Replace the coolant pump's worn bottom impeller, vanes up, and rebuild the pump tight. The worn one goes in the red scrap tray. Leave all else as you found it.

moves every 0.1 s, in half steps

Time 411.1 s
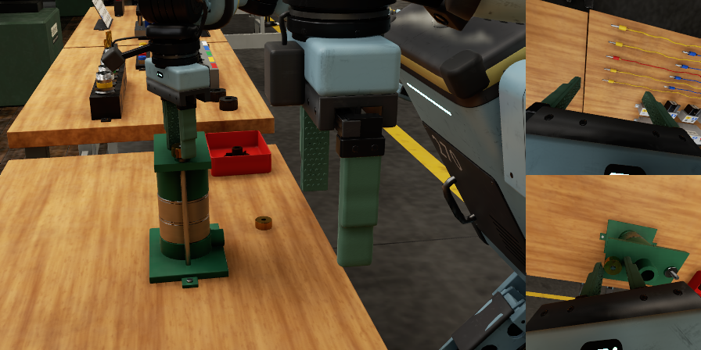C522 R469579476500600500438500579037e497526548 L511548354499600499512499401110e585515344

R500500500500390500500e498504500
R500500498500394500500
R500500500498392500500
R500502500498386500500e495516503
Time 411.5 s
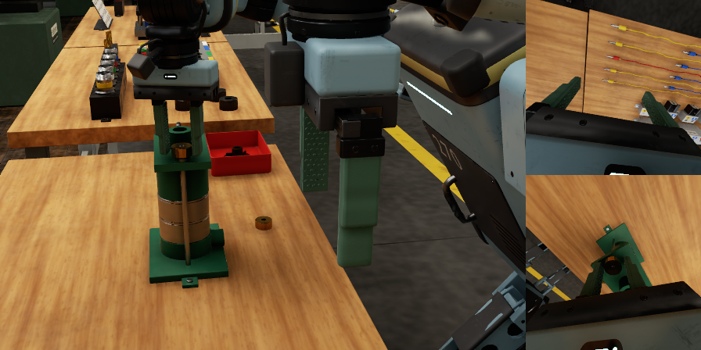C522 R469579476501600500400501508037e496529548 L511548354499600499512499401110e585514344

R500500500500384502500
R500500500500382502500
R500498500498382500500
R500500500498382500500e496514501
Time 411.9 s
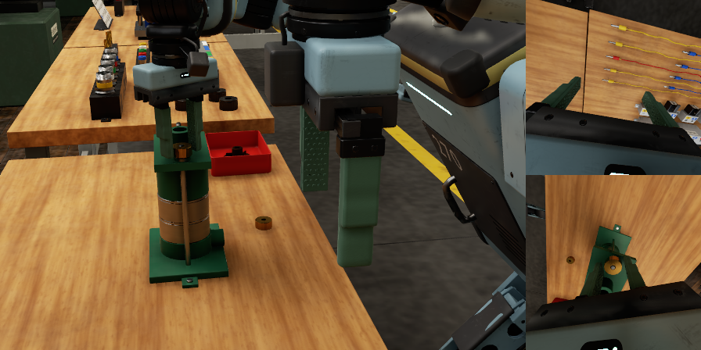C522 R469579476500600500431500427037e495533548 L511548354499600499512499401110e585515344

R500500500500382502500
R500500500500382502500
R500500500500382500500
R500500500500382500500e497508495
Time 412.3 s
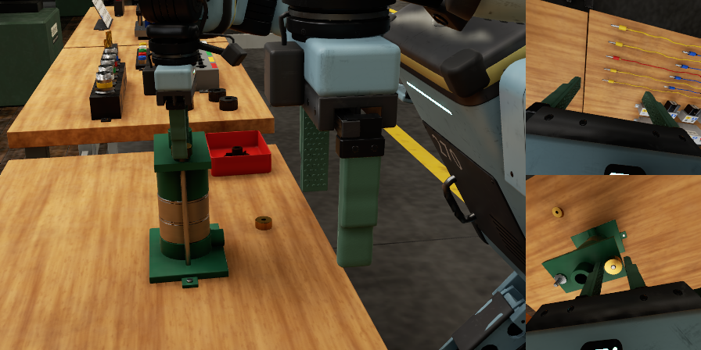C522 R469579476500600500514500401037e494536548 L511548354499600499512499401110e585514344

R500500500500382500500
R500500500500386500487
R500500500500454500500
R500500500500548500500
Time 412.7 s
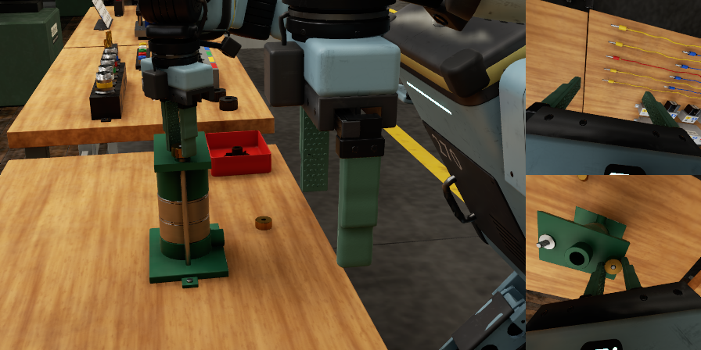C522 R469579476500600500560500420029e494538547 L511548354499600499512499401110e585514344

R500500500500602500492e504482501
R500502500500616500500
R500502500502620500500
R500502500502620498500
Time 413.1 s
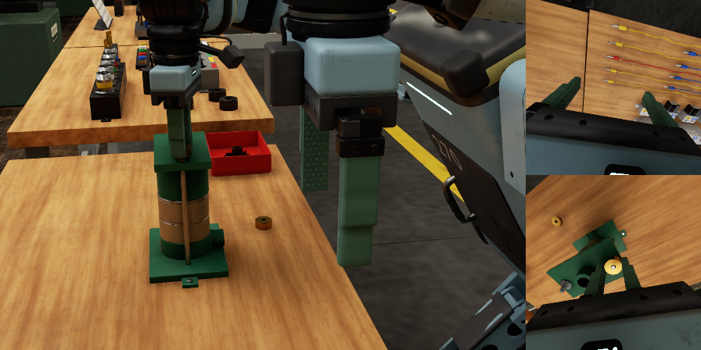C522 R469579476500600500476500403028e494535548 L511548354499600499512499401110e585515344

R500502500500618498500
R500502500500616500504
R500502500500618500500e506480501
R498502500500620498500
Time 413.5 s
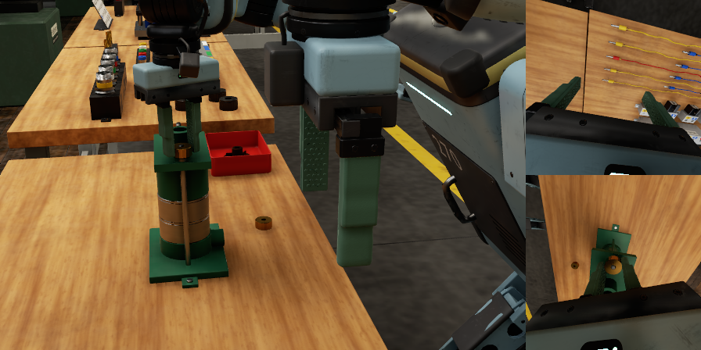C522 R469579476500600500409500458028e495532548 L511548354499600499512499401110e585515344

R498502500502618498500
R498502500502618498500
R498502500500618500500e506480499
R498502500500618500500
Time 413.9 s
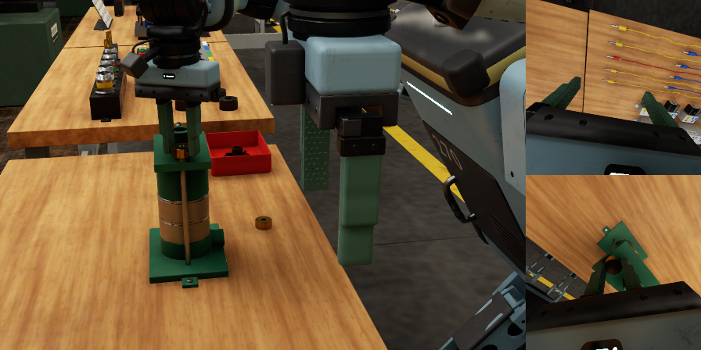C522 R469579476500600500410500544028e497528548 L511548354499600499512499401110e585514344

R498502500500620500500
R498504500502618498500
R498504500502618498500e511476496
R498504500502618500500
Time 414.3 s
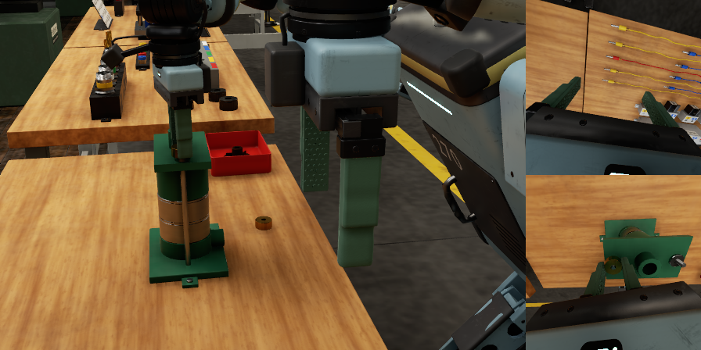C522 R469579476500600500478500598028e498523547 L511548354500600499512499401110e585515344

R498504500502618500500
R498504500502618500500
R498504500502620498500e512474490
R498504502502618498500
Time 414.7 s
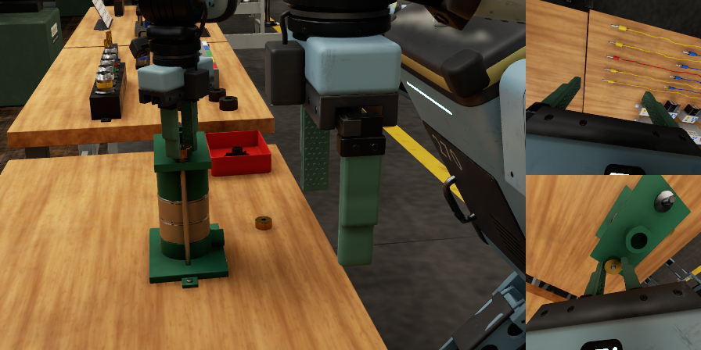C522 R469579476500600499563500578028e501518546 L511548354499600499512499401110e585515344

R498504502502618498500
R498504502502616498500
R498504502502582498500
R498504502502536498500
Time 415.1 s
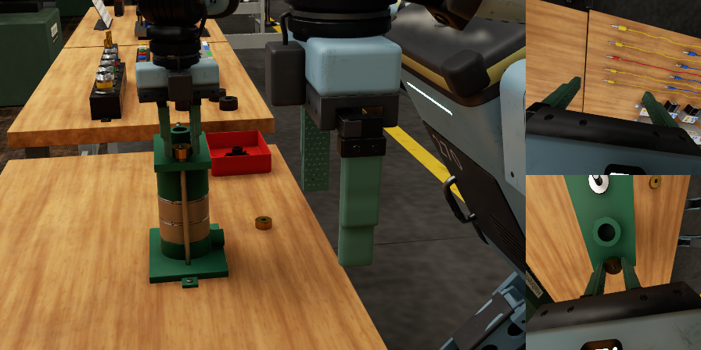C522 R469579476500600500598500519028e503513544 L511548354499600499512499401110e585515344

hold
hold
R498500500500500500500
hold
hold
hold
R500500500500500500500
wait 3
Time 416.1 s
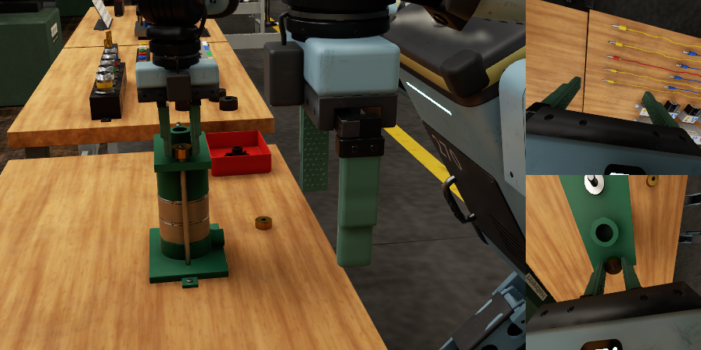C522 R469579476500600500599500517028e503513544 L511548354499600499512499401110e585515344

R500502500500448500510e483530511
R498502502500398500508
R498502502500382500500
R500500500500382502500
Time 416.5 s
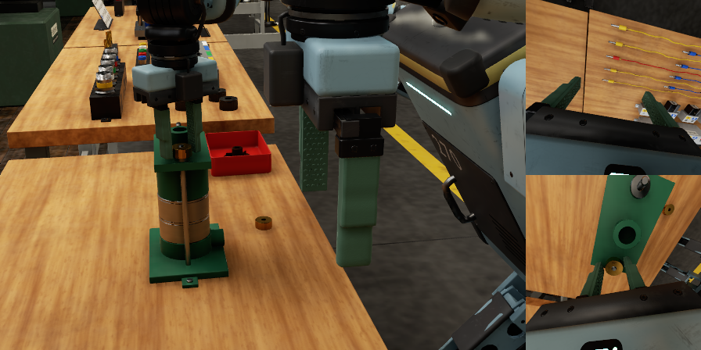C522 R469579476500600500572500570036e500520546 L511548354500600499512499401110e585515344

R502500498498382500500
R500500500498382500500
R498500500500382502500e493518505
R500500500500382502500
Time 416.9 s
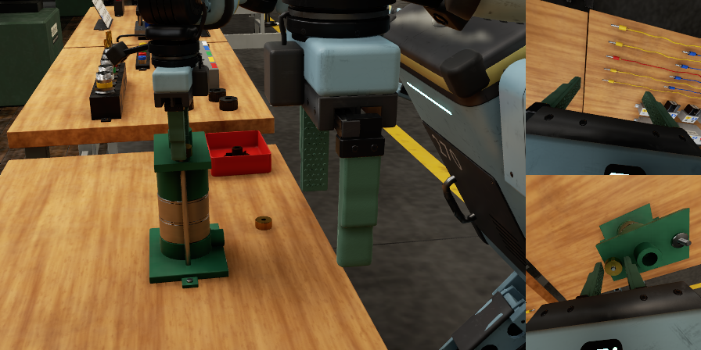C522 R469579476500600500490500599036e498525548 L511548354499600499512499401110e585514344

R502500500500388500500
R500500500500394500500e498506500
R500500500500394500500
R500500500498386500500
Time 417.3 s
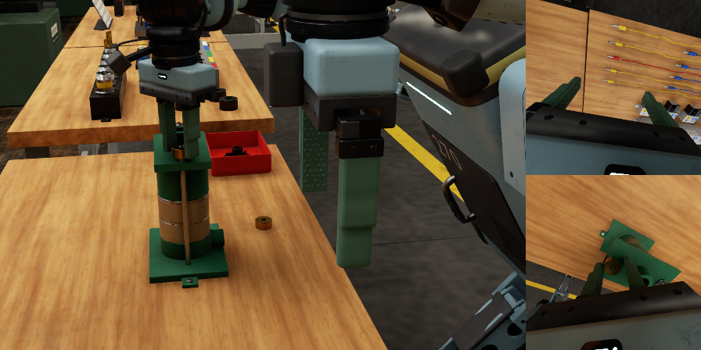C522 R469579476500600500420500559036e497528548 L511548354500600499512499401110e585515344

R500500500498384500500e495518505
R500500500498382500500
R500500500500380502500
R500500500500382502500e496512499
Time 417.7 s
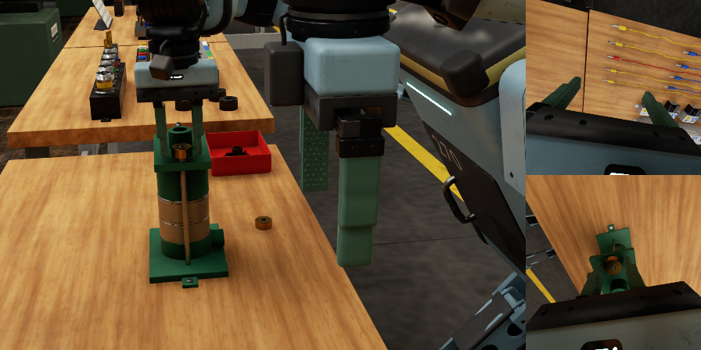C522 R469579476500600500403500474036e495532548 L511548354499600499512499401110e585515344

R500500500500384500500
R500500500500382500500
R500500500498380500500
R500500500498382500500e498510502
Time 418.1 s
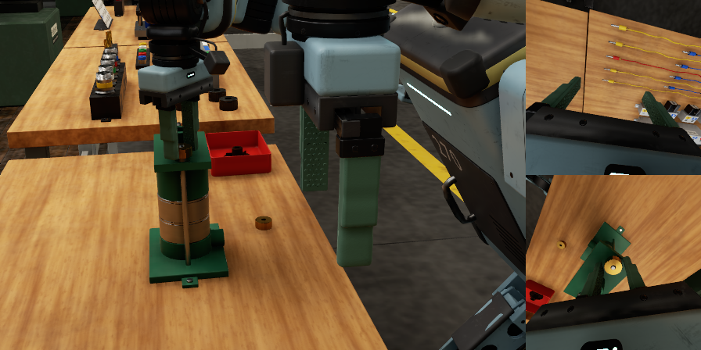C522 R469579476500600500459500409036e494535548 L511548354499600499512499401110e585515344

R500500500500382500500
R500500500500384502500
R500500500500384502500
R500500500500384500484
